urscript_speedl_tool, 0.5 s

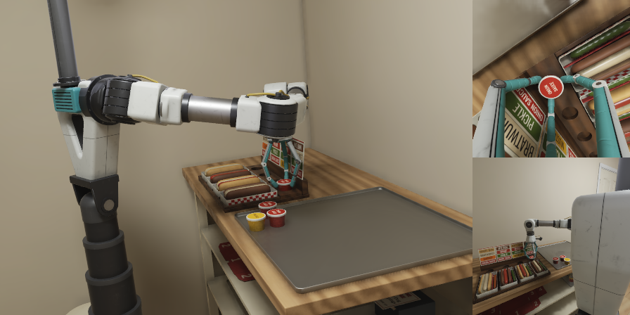R 115 459 1529, 2 100 -1, -71 2 70, 46, tips 0 -30 199, 25 14 199, -26 15 199. Base. Camera 504, -2 23 97, 100 10 0

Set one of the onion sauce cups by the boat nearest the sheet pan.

speedl(in_tool([0.000, 0.000, 0.000, 0.00, 0.00, 0.00]), a=5)
rq_move(179)
set_thumb([0.000, -0.016, 0.002])
set_index([0.017, 0.010, 0.003])
set_middle([-0.021, 0.012, 0.003])
set_base([0.000, 0.000, 0.000])
